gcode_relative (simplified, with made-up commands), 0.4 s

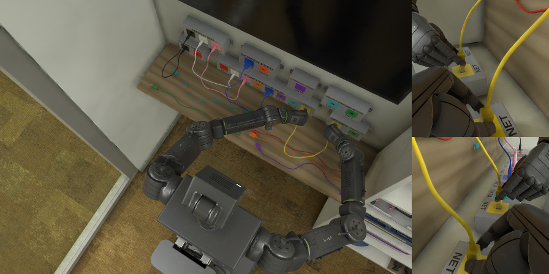R 671 -199 994, 72 0 -69, 0 100 1, 3, tips 13 28 105, 13 51 106, 6 37 55, -9 36 49, -18 35 44. L 670 -54 994, 76 0 -66, 0 100 0, 3, tips 13 -29 104, 13 -51 106, 6 -38 53, -9 -36 47, -18 -35 43. Base. Camera -27 -133 2504, 25 24 -94, 53 -84 -7

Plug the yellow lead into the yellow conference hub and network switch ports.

T1 G91 G1 X4.9 Y-0.3 Z-0.1 A0.0 B0.0 C0.0 S0.0
T2 G91 G1 X5.3 Y0.8 Z-0.1 A0.0 B0.0 C0.0 S0.0
